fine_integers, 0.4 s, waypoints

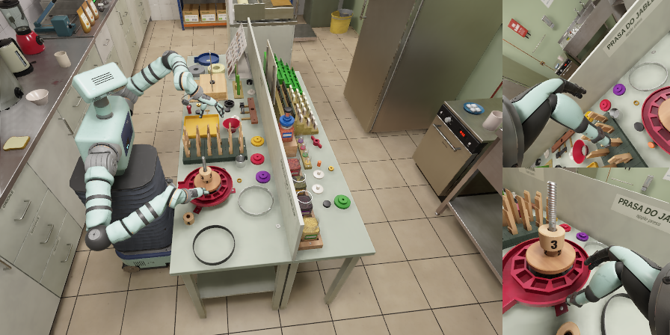R 416 -282 160, -10 48 -87, 98 21 0, 63, tips 13 1 105, 17 77 106, 4 77 105. L 510 -15 395, 0 0 -100, -100 0 0, 81, tips 13 10 103, 18 -89 104, 3 -90 105. Base. Camera 577 -1102 1221, 7 67 -74, 99 -11 0
41551,-28195,16030,-16996,-21122,-4429,6327,1262,135,10496,1750,7723,10554,357,7721,10526,50992,-1520,39479,22207,-22210,-10,8060,1270,1030,10332,1784,-8902,10427,343,-8951,10525,0,0,0

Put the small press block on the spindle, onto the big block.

36798,-34214,8242,-16877,-21730,-4008,6372,1275,129,10506,1747,7732,10555,355,7742,10525,51003,-1514,39475,22217,-22212,-26,8060,1271,1030,10332,1784,-8902,10427,343,-8951,10525,10,20,-2
